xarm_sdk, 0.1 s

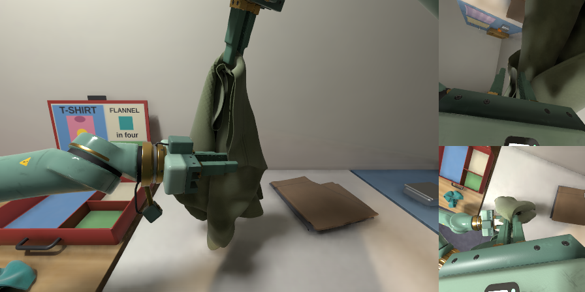R 537 -24 520, 25 21 -94, 58 -82 -3, 6. L 491 -14 331, 39 -90 -21, 92 40 -1, 28. Base. Head 0 24. Camera 222 0 488, 91 0 -41, 0 -100 0
right.set_servo_cartesian([536.8, -24.1, 519.7, -178.5, -19.2, 34.8])
right.set_gripper_position(48)
left.set_servo_cartesian([491.0, -13.8, 331.0, -178.5, 78.0, 115.1])
left.set_gripper_position(216)
base.move(0.0, 0.0, 0.0)
head.move(0.0, 24.2)

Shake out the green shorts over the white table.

right.set_servo_cartesian([536.4, -24.3, 520.7, -178.4, -19.4, 34.8])
right.set_gripper_position(54)
left.set_servo_cartesian([496.9, -28.0, 327.8, -179.1, 78.1, 114.5])
base.move(0.0, 0.1, 0.0)
